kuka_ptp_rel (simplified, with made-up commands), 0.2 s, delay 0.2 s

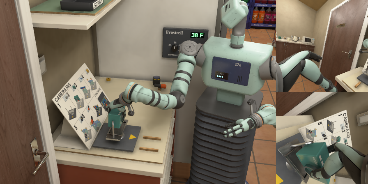R joints 63 -2 41 77 -29 -131 69, 518 -407 158, -40 -13 -91, 27 -96 2, 57, tips 13 6 104, 17 77 107, 4 75 106. L joints 12 31 -16 136 45 -56 85, 434 88 183, 26 -86 -45, -95 -16 -25, 81, tips 13 10 103, 18 -89 104, 3 -89 105. Torso joints 280. Base. Camera 1554 294 952, -76 -43 -48, -49 87 -1

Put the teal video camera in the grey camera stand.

R: PTP_REL {A1 -0.37, A2 -0.10, A3 0.10, A4 -0.49, A5 -0.17, A6 0.47, A7 0.49}
R: GRIP(41.8)
